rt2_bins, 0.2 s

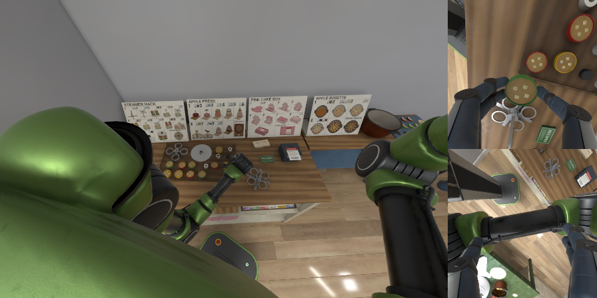R 274 -203 1500, 0 0 -100, 100 0 0, 126, tips 0 -75 146, 12 74 147, -12 74 147. L 470 204 911, 0 1 -100, 75 67 0, 43, tips 0 30 145, 12 -30 146, -12 -31 146. Base. Head 33 54. Camera 95 40 1706, 49 32 -81, 54 -84 0

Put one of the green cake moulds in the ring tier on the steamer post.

0 128 128 128 128 128 128 0 128 128 128 128 128 128 128 128 128 141 95 140 127 128 110 198 128 128 128 128 128 128 128 128 128 128 128 128 128 128
